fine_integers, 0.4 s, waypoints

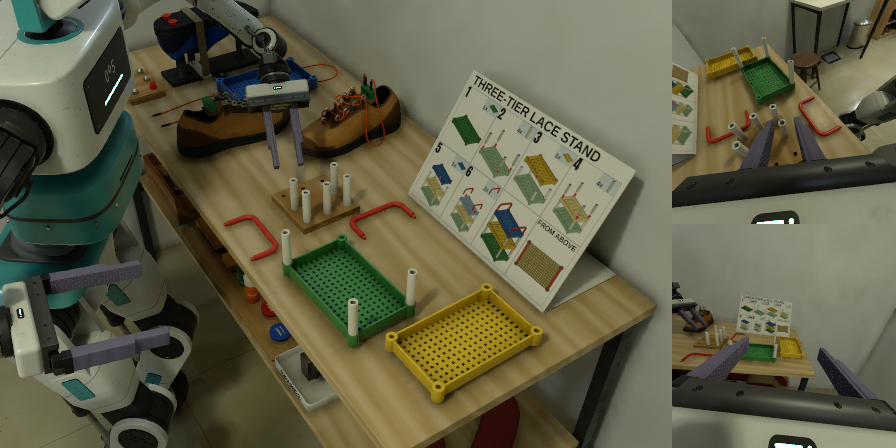R 283 -387 286, 86 48 -16, 49 -87 1, 128. L 407 180 120, 20 -75 -63, -97 -25 0, 38. Camera 577 -1042 979, -5 77 -64, 100 5 -1
28257,-38669,28551,-21031,-5638,-17891,12800,40663,17980,12050,19306,-14942,9247,3838

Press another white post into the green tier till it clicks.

28273,-38671,28531,-21049,-5625,-17892,12800,40930,18415,9863,19361,-14963,9132,3838
